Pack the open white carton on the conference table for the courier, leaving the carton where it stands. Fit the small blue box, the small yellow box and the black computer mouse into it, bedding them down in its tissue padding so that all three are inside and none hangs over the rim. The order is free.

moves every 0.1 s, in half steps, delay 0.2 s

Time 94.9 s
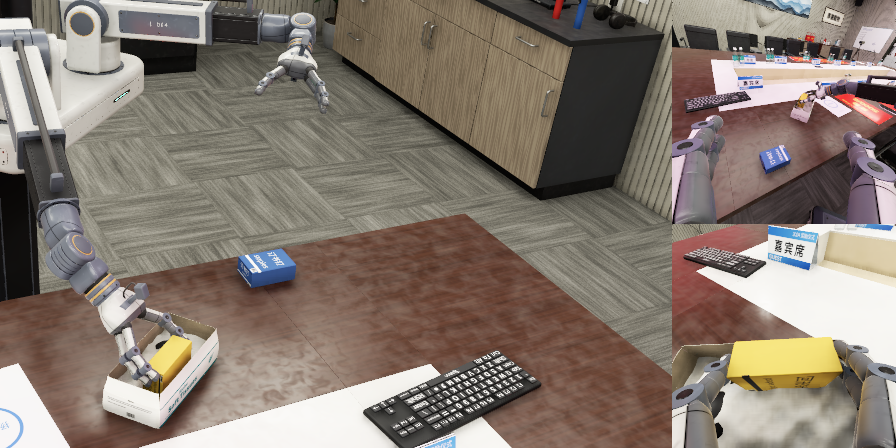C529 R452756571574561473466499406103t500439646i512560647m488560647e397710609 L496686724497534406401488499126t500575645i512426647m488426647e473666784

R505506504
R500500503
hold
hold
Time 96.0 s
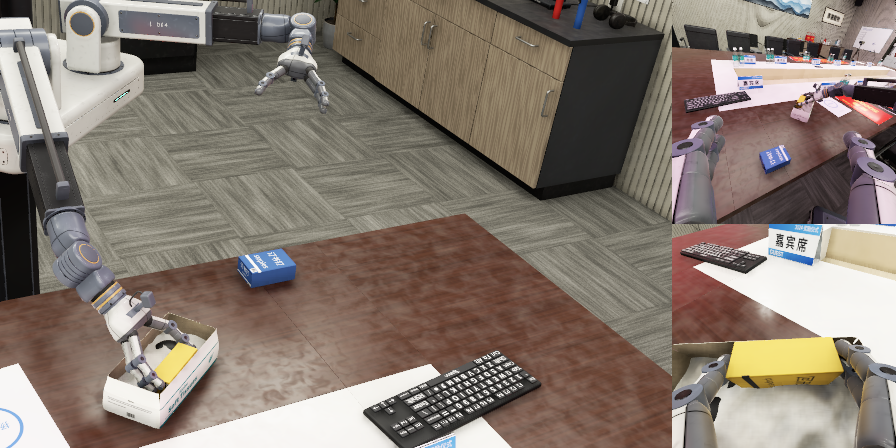C529 R455760572574561473466499406109t500436646i512562647m488562647e399713610 L496686724497534406401488499126t500575645i512426647m488426647e473666784

Ri500503500m500503500
Rt500498500
hold
R499494502 L499498504
R499474502 L504498518500496500500
R499450504499498502500t500496500i500504500m500504500 L512498538500492500500
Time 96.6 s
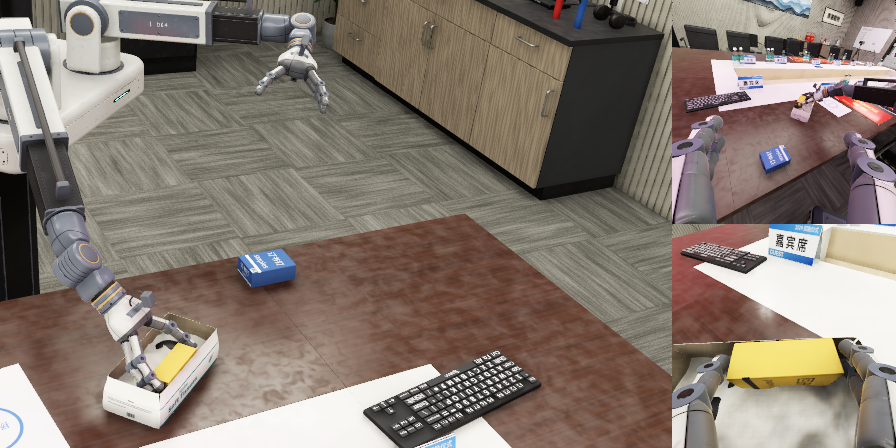C529 R455759572574561473466499406119t500431646i512567647m488567647e399713610 L496686724497534406401488499126t500575645i512426647m488426647e473666784

R502432514496494505500t500495500i500506500m500506500 L519496566500486500500
R508428530495484511500 L527496586500482500500
R516452561488468523500 L532498599500478500500
R524484586483454534500 L534498603500478500500
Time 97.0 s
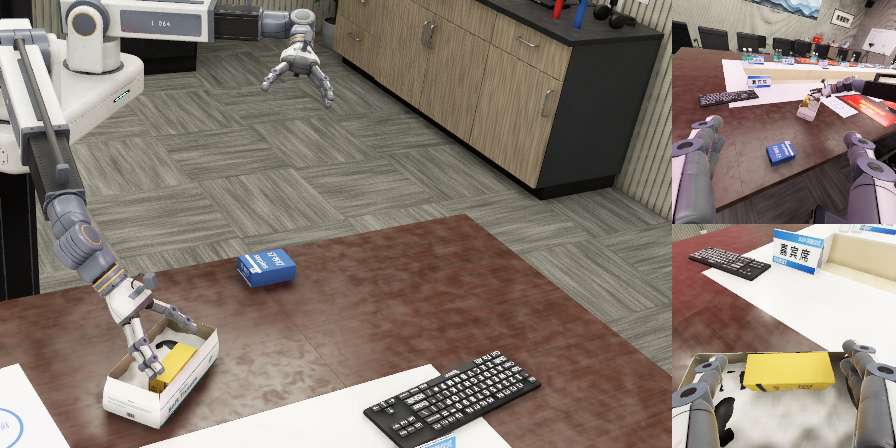C529 R455749574574563474470497405126t500427646i512572647m488572647e399705611 L500686735504534406401488492126t500575645i512426647m488426647e472666790

R529500600478448538500 L532498597500480500500
R528504604476446540500 L526498580500482500500
R530504605475446539500 L517498554500488500500
R530504605474446536500 L509498531500494500500
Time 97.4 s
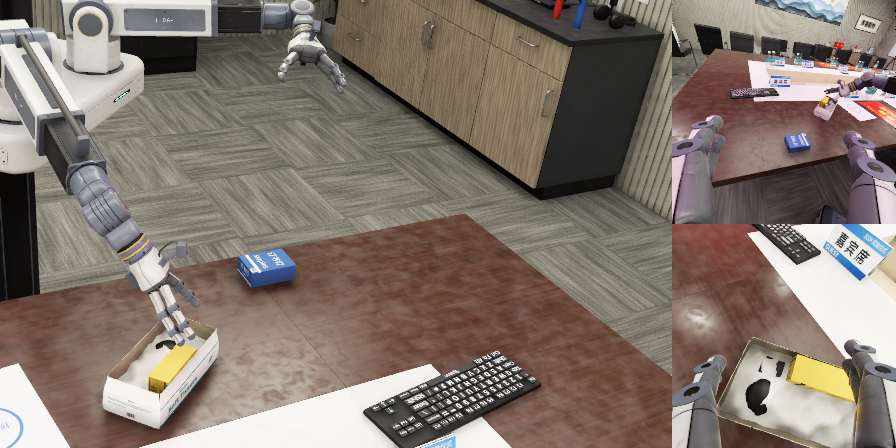C529 R460746593562577487506480402126t500426646i512573647m488573647e407694619 L507686755518534408404487477126t500575645i512426647m488426647e471666806

R530504605473446535500 L504498515501496498500
R529504607470446535500 L500498507
R529506607467446533500 L498496503500500500500
R531506608465446531500
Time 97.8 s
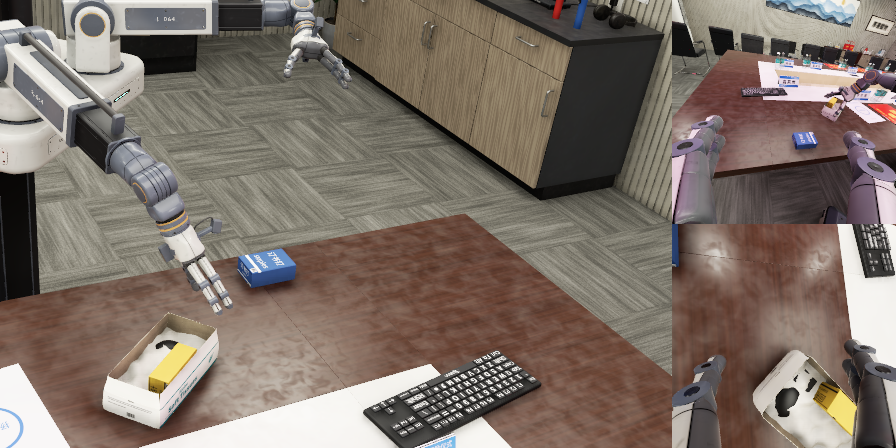C529 R466748616543590492550468419126t500426646i512573647m488573647e421689635 L510686762523534409405488472126t500575645i512426647m488426647e471666812

R529506610466446530500
R529504610465448529500 L498498499
R528506611461448526500
R528508611458448524500
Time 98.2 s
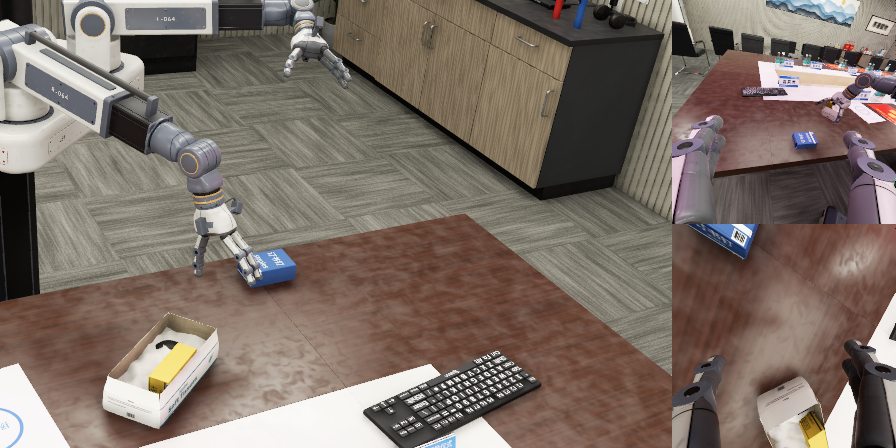C529 R473750639527594481583467456126t500426646i512573647m488573647e433688659 L510686762522534409405488472126t500575645i512426647m488426647e471666812

R528508611458448521500
R529508614456450520500
R527508616456450517500
R527508613455450514500
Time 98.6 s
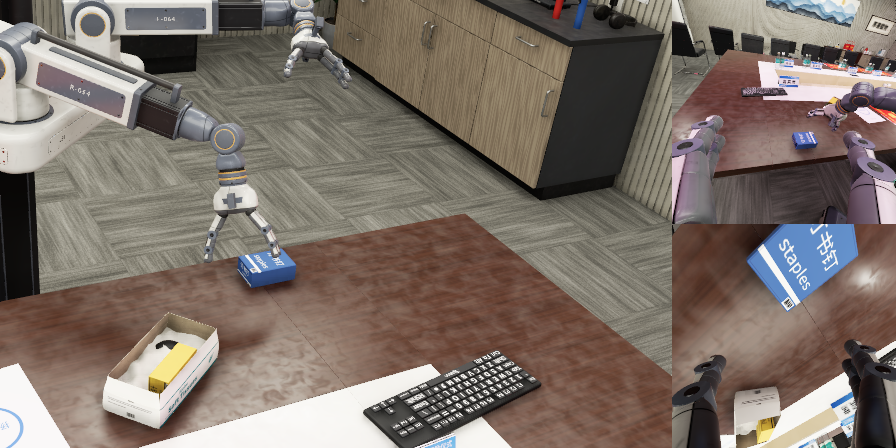C529 R479752662522589461597477501126t500426646i512573647m488573647e441691687 L510686762522534409405488472126t500575645i512426647m488426647e471666812

R524508604457454511500
R522506590463460508500
R513504564473472503500
R508502537484484501500
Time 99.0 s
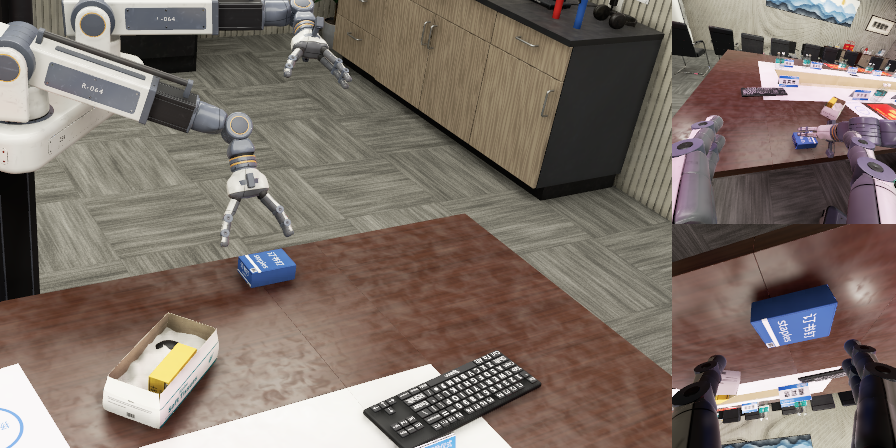C529 R485754685530576442592494540126t500426646i512573647m488573647e443699716 L510686762522534409405488472126t500575645i512426647m488426647e471666812

R503500517493492500500
hold
R497498500500500500500
hold
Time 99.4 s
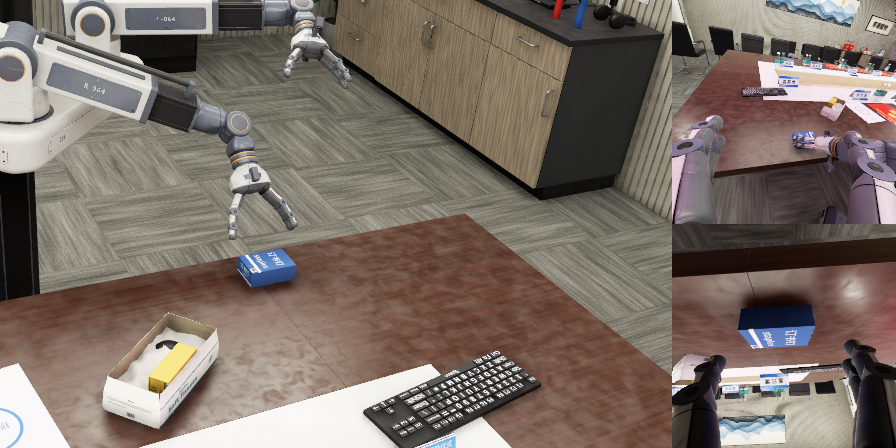C529 R487754693536569438586500550126t500426646i512573647m488573647e441703726 L510686762522534409405488472126t500575645i512426647m488426647e471666812

R498498499500500500500
R498498499
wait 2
R498498499 L497496500
R497498498 L496494499
hold
R498498499
hold
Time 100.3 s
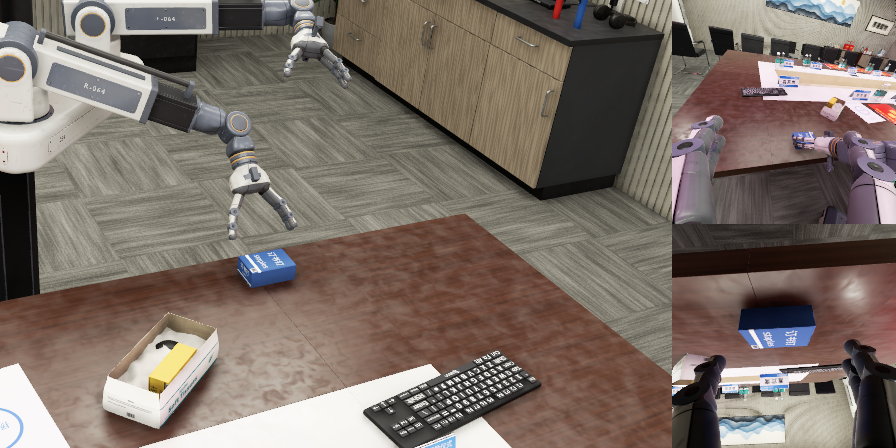C529 R487754692536569438586500550126t500426646i512573647m488573647e441703726 L509686762522534409405488472126t500575645i512426647m488426647e471666812

hold
R497514493
R497532488t500502500i500497500m500497500
R498542482t500505502i500496502m500496502
R500546480t500502500i500498500m500498500 L498498499
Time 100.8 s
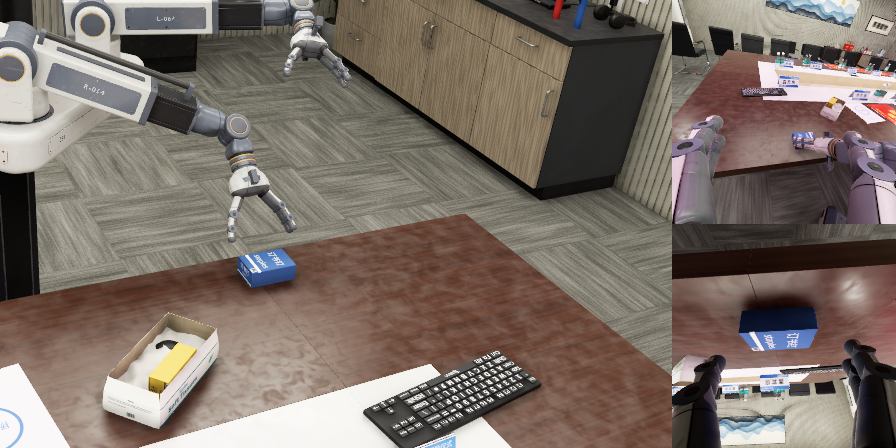C529 R486757691536569438586500550126t500426646i512573647m488573647e441705726 L509686762522534409405488472126t500575645i512426647m488426647e470666812

R504546481t500505501i500496501m500496501
R507544483t500512503i500490502m500490502
R508534486t500501500i500499500m500499500
R504524491t500495498i500504498m500504498
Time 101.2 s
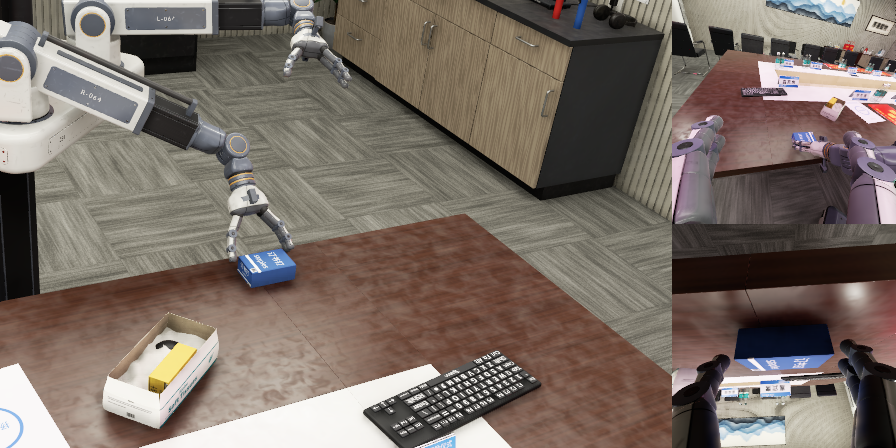C529 R487767687536569438586500550120t500432647i512568648m488568648e442713723 L509686762522534409405488472126t500575645i512426647m488426647e471666812

R501510496t500491497i500506498m500506498
Rt500495498
hold
Rt500510500i500492500m500492500
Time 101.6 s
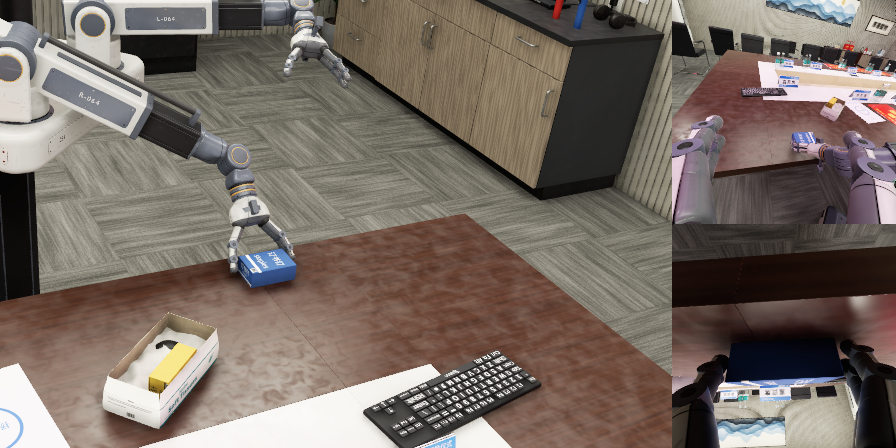C529 R488772686536569438586500550124t500429646i512569647m488569647e444718721 L509686762522534409405488472126t500575645i512426647m488426647e471666812

Rt500514500i500489500m500489500
Ri500489500m500489500
Ri500500499m500500499
Rt500502502i500497501m500497501
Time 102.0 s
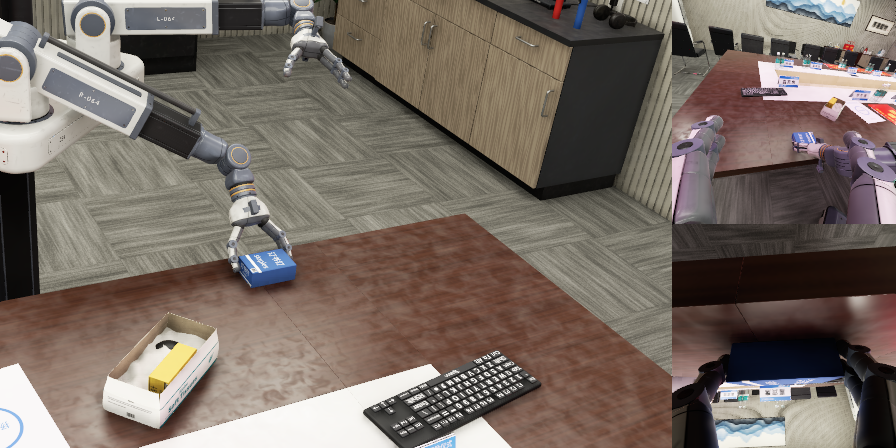C529 R488772686536569438586500550107t500438646i512562647m488562647e444718721 L509686762522534409405488472126t500575645i512426647m488426647e471666812

Rt500511503i500490502m500490502
Rt500517503i500483503m500483503
R498498499t500518502i500485502m500485502
Rt500521501i500483501m500482501
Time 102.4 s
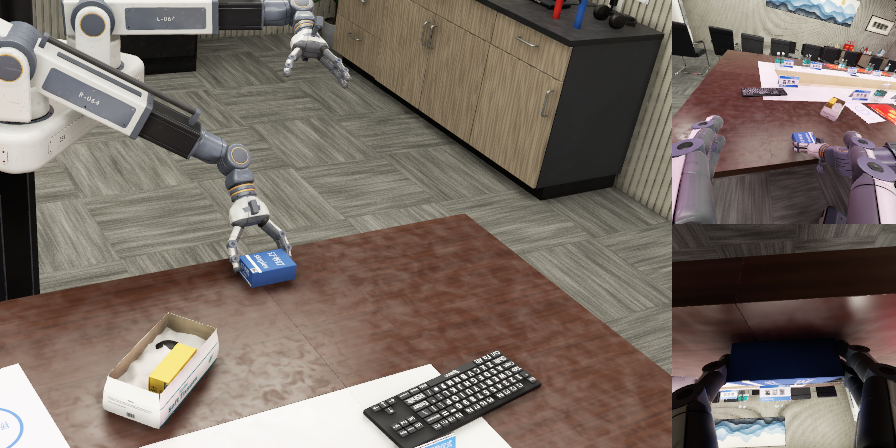C529 R488772686536569438586500550105t500439646i512560647m488561647e444718721 L509686762522534409405488472126t500575645i512426647m488426647e471666812

Rm500483501
Ri500483501
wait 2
R498474499
R498446499
R496414492503504500500
R491394479510510497500
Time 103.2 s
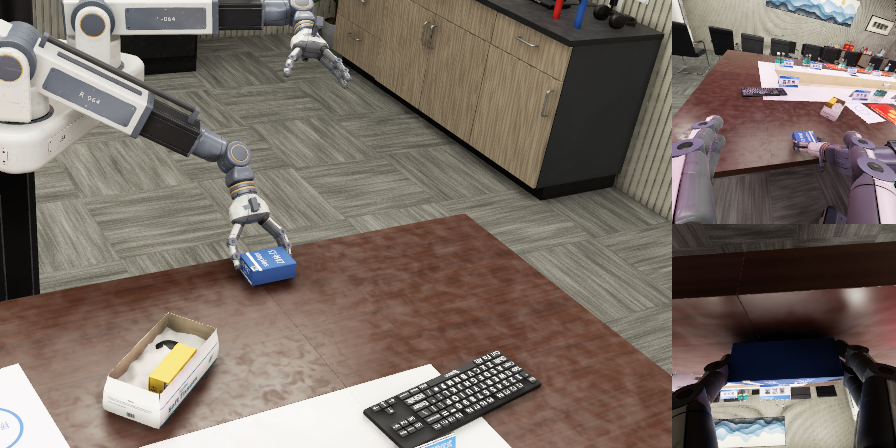C529 R488768686536569438586500550103t500440646i512560647m488560647e443716721 L509686762522534409405488472126t500575645i512426647m488426647e471666812

R481398447522526494500
R472416419533542489500
R468440403539550486500
R465460401542552483500
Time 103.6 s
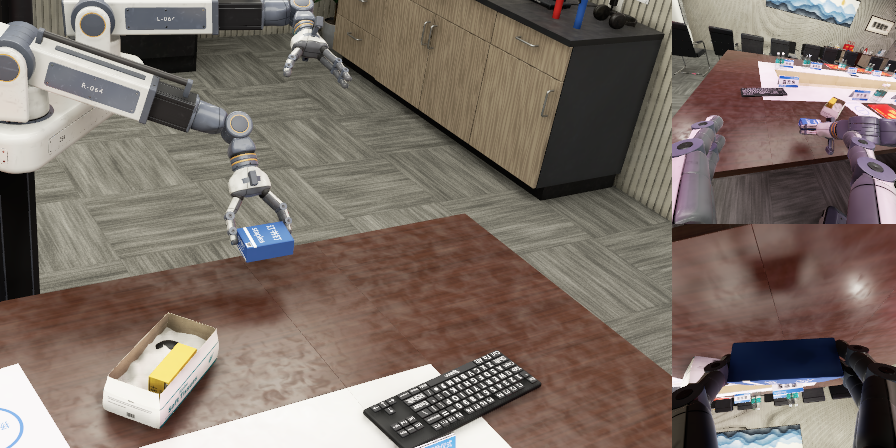C529 R485748678530576442592492538103t500440646i512560647m488560647e443698715 L509686762522534409405488472126t500575645i512426647m488426647e471666812

R464470400541554480500
R462474402540554479500
R464476403538554478500
R463478404536554477500
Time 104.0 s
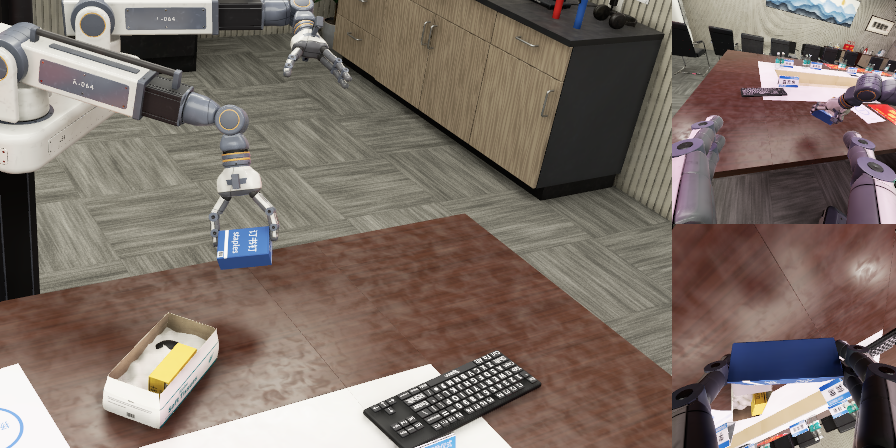C529 R478741657521588458596474494103t500440646i512560647m488560647e441684691 L509686762522534409405488472126t500575645i512426647m488426647e471666812

R461482403535556476500
R460484402534556473500
R460486402533554472500
R460488402531554471500
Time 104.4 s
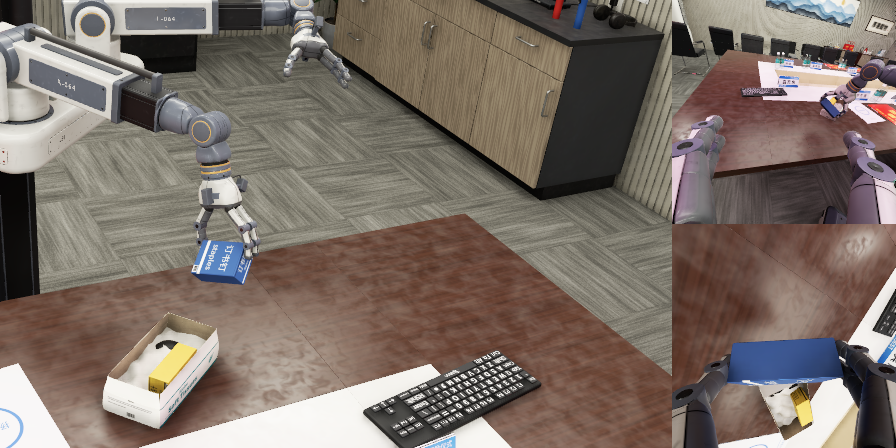C529 R470737637523594475579467448103t500440646i512560647m488560647e435678667 L509686762522534409405488472126t500575645i512426647m488426647e471666812

R457492402529554469500
R455494401531554468500
R452496399529554467500
R450498398527554465500
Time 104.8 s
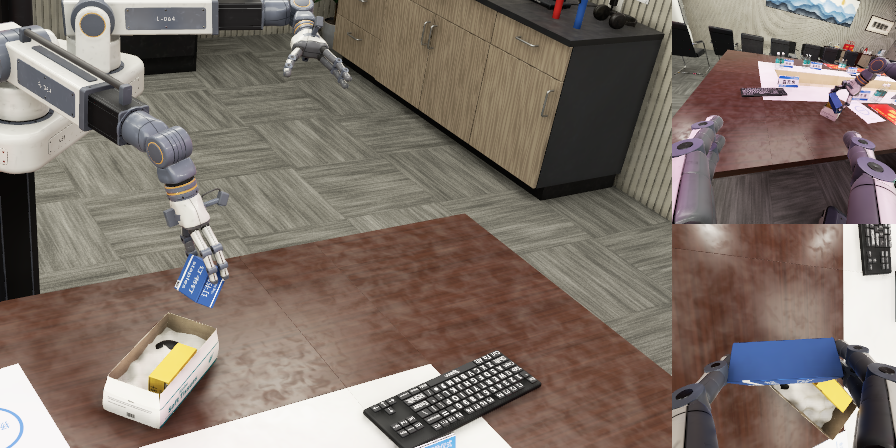C529 R462735616536592485543470415103t500440646i512560647m488560647e423677644 L509686762522534409405488472126t500575645i512426647m488426647e471666812

R448502398526554464500
R445504399524554463500
R445504406520550465500
R448506418516542467500
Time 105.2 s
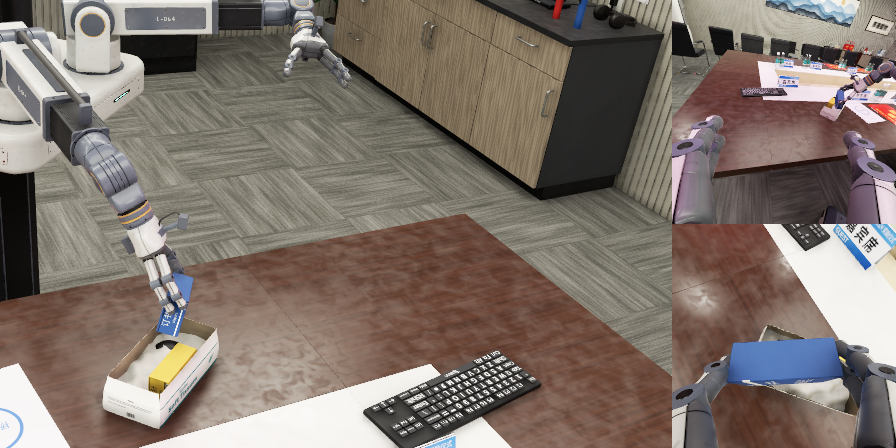C529 R452736593554583486498484401103t500440646i512560647m488560647e408681625 L509686762522534409405488472126t500575645i512426647m488426647e471666812

R462504443511530478500
R476502468507518487500 L499498502
R489498487502508494500
R495496496
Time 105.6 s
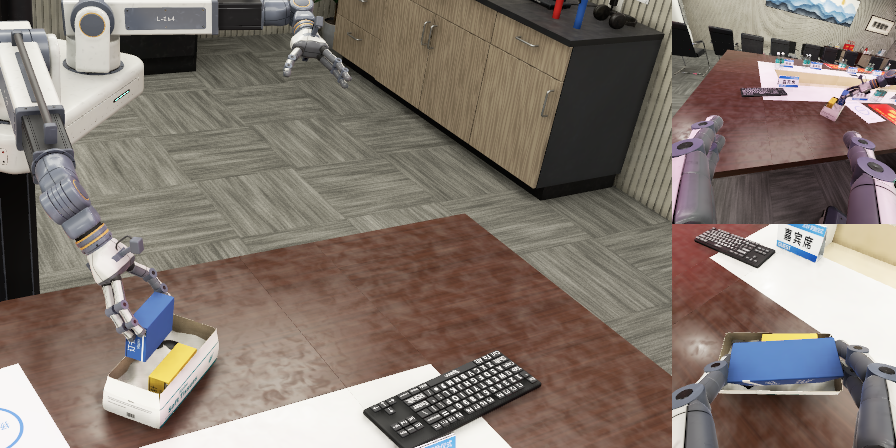C529 R443737578565573479470499405103t500440646i512560647m488560647e394688614 L509686762522534409405488472126t500575645i512426647m488426647e471666812

hold
R500496500500500500500
hold
hold
hold
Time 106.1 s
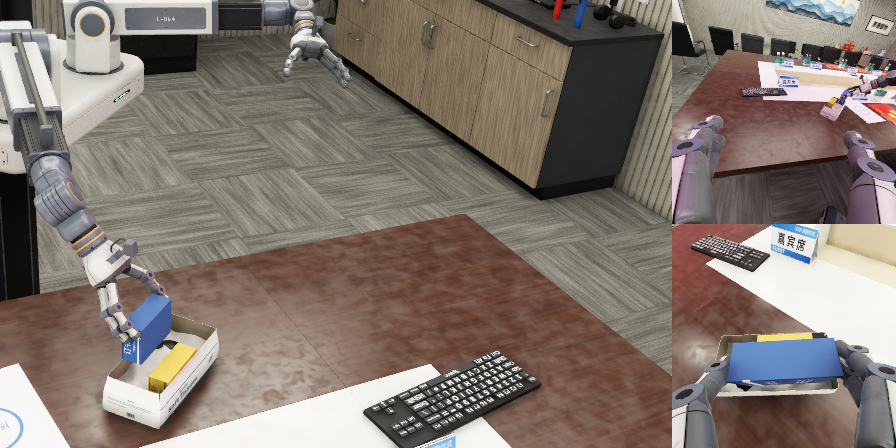C529 R442737576565572477468500405103t500440646i512560647m488560647e392688613 L509686762522534409405488472126t500575645i512426647m488426647e471666812

hold
hold
R499496504
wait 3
R495514494502502501500
R493534490500504503500
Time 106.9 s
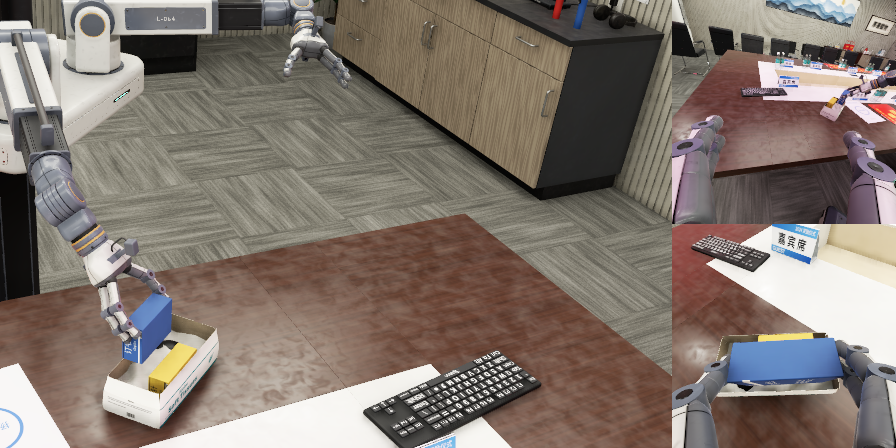C529 R442737577565572478468500405103t500440646i512560647m488560647e392688613 L509686762522534409405488472126t500575645i512426647m488426647e471666812

R494552491500504503500
R497562498
R499560502
R500552503
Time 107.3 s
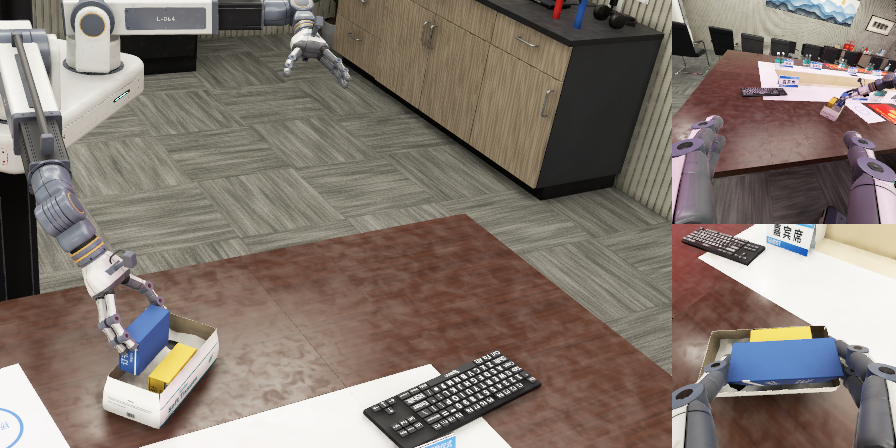C529 R442744575564573477466500406103t500440646i512560647m488560647e393693612 L509686762522534409405488472126t500575645i512426647m488426647e471666812

R505538504
R509526504
R511518505
R509514504
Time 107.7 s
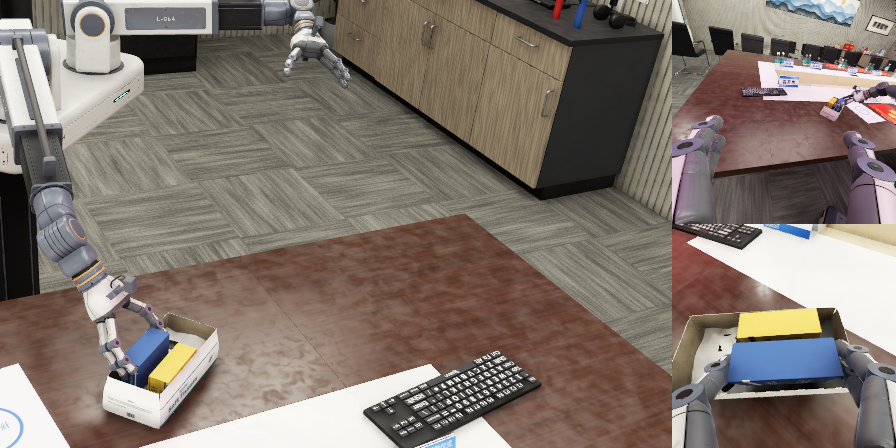C529 R442756575564573477465500406103t500440646i512560647m488560647e393703611 L509686762522534409405488472126t500575645i512426647m488426647e471666812

R506506502
hold
hold
hold
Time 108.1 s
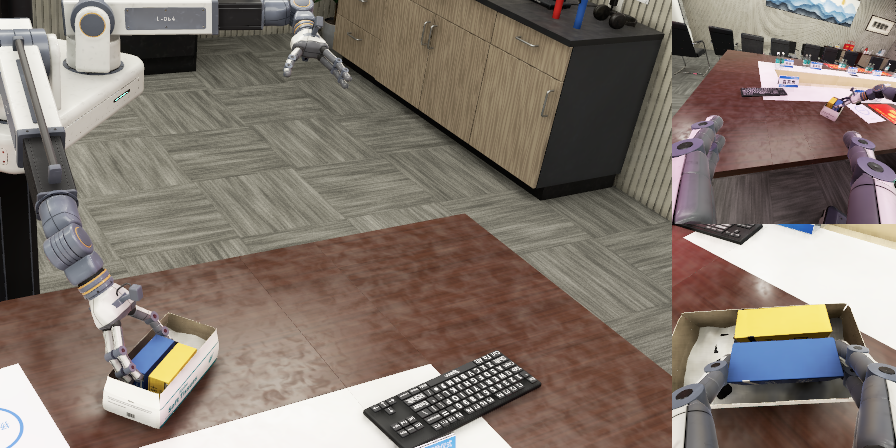C529 R444759576564573477465500406103t500440646i512560647m488560647e395706612 L509686762522534409405488472126t500575645i512426647m488426647e471666812

Rt500509501i500491501m500491501
Rt500501500i500500501m500500501
Rt500499500i500502500m500502500
Rt500498500i500502500m500502500
R497498500t500497500i500503500m500503500
Rt500495500i500505500m500505500
Rt500495500i500504500m500503500
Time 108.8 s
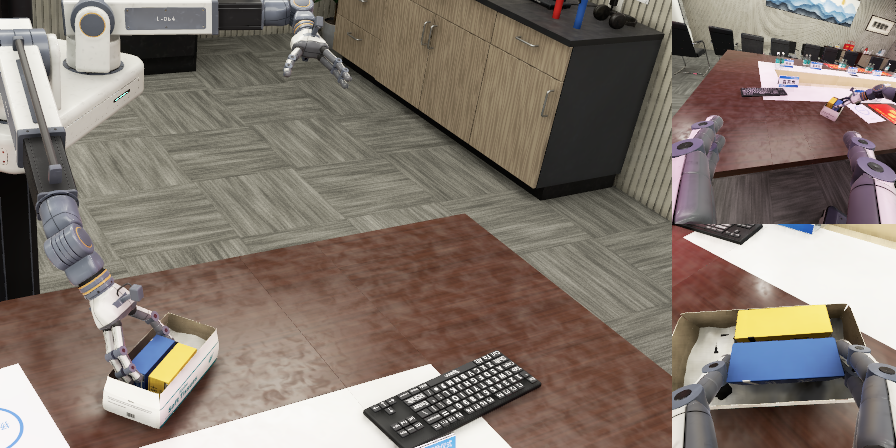C529 R444759576564573477465500406109t500437646i512563647m488563647e395706612 L509686762522534409405488472126t500575645i512426647m488426647e471666812

Rm500502500
hold
hold
R499484502
R499460502
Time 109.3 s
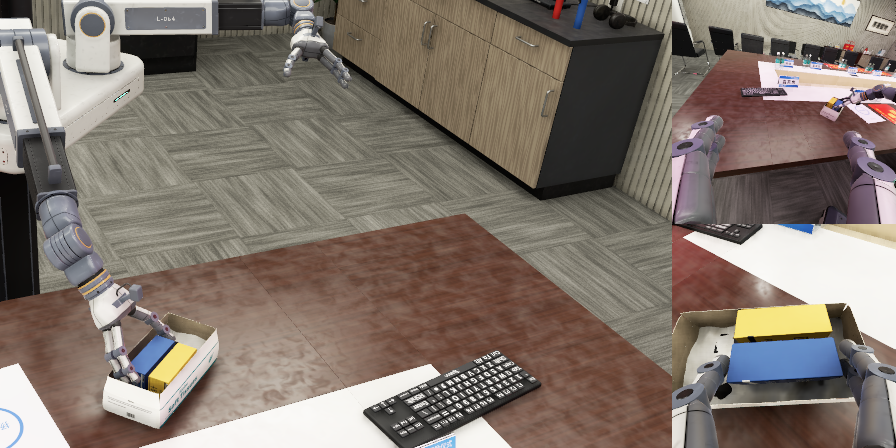C529 R444759576564573477465500406119t500431646i512568647m488568647e395706612 L509686762522534409405488472126t500575645i512426647m488426647e471666812

R497436500t500494500i500506500m500506500
R496418499498500499500
R489402495497500498500
R478388489494500495500i500501500
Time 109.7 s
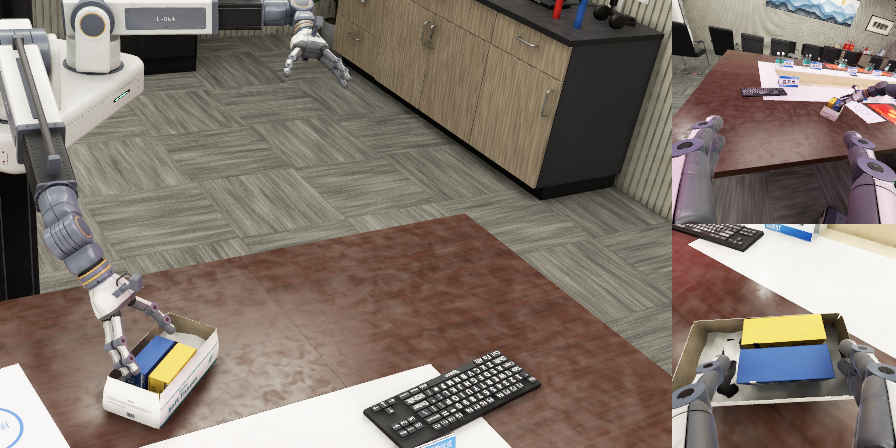C529 R444752576564573477465500406123t500429646i512569647m488570647e395700612 L509686762522534409405488472126t500575645i512426647m488426647e471666812

R471384486489500495500
R469388485489500495500
R475410487492500494500
R484440491495500496500
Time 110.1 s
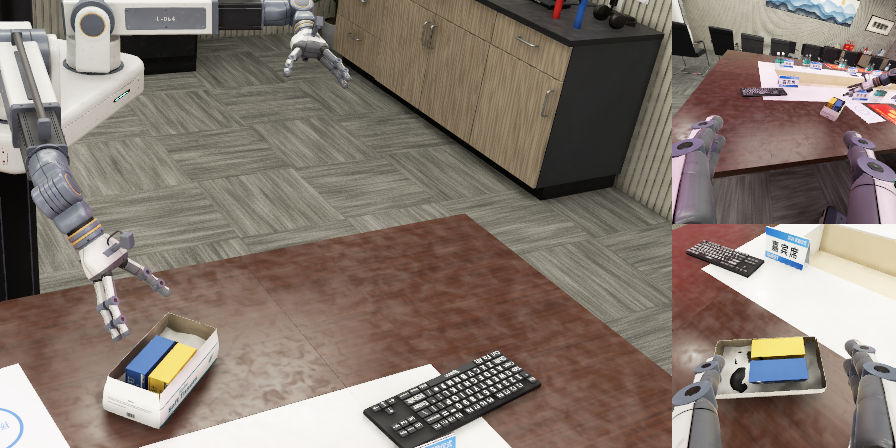C529 R440730574565571473465496406126t500425646i512574647m488574647e390683613 L509686762522534409405488472126t500575645i512426647m488426647e471666812

R492468494
R495484496498500499500
hold
hold
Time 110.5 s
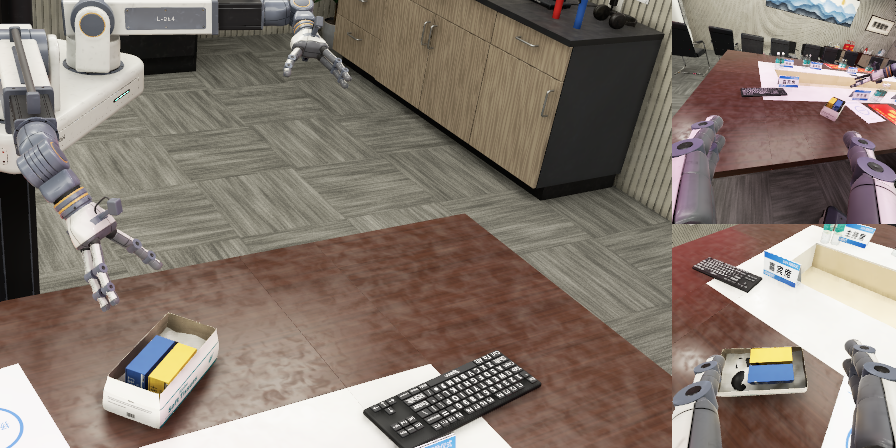C529 R437716571567568470465493407126t500425646i512574647m488574647e387673613 L509686762522534409405488472126t500575645i512426647m488426647e471666812

R499498502
hold
hold
hold
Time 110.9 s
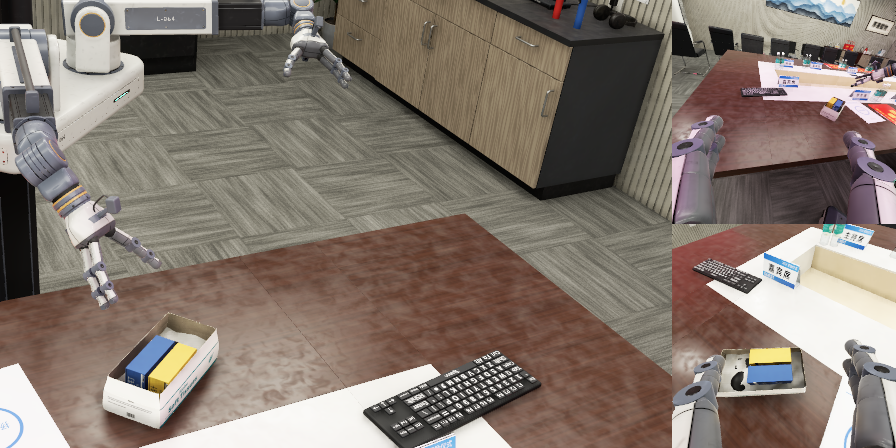C529 R437715571567568470465493407126t500425646i512574647m488574647e386673613 L509686762522534409405488472126t500575645i512426647m488426647e471666812

hold
hold
hold
hold
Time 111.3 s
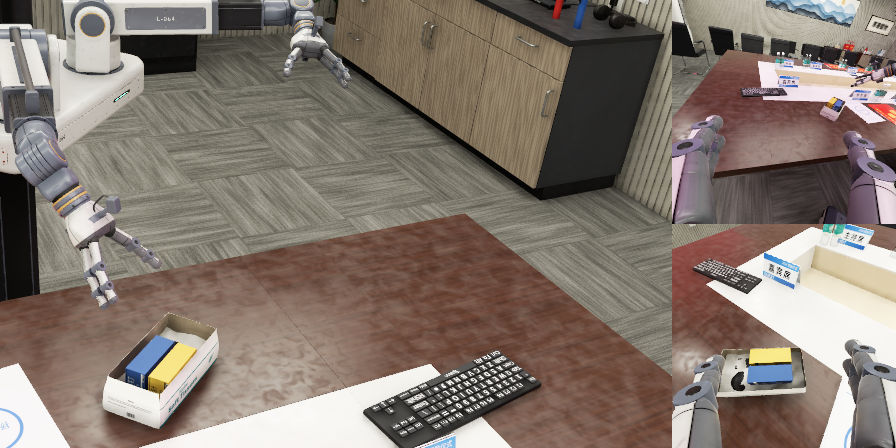C529 R437715571567567470465493407126t500425646i512574647m488574647e386673613 L509686762522534409405488472126t500575645i512426647m488426647e471666812

done
